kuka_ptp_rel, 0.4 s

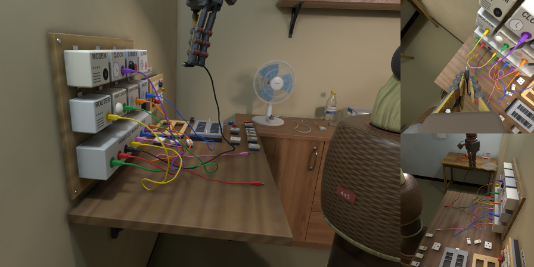R joints 22 8 20 88 8 57 -39, 604 -197 379, 17 6 -98, 22 -97 -3, 11. Torso joints 316. Base. Camera 859 451 405, -38 -87 -31, -92 38 4

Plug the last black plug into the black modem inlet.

PTP_REL {A1 -5.55, A2 9.51, A3 -2.54, A4 -10.12, A5 -9.31, A6 0.61, A7 40.71}
GRIP(0.0)
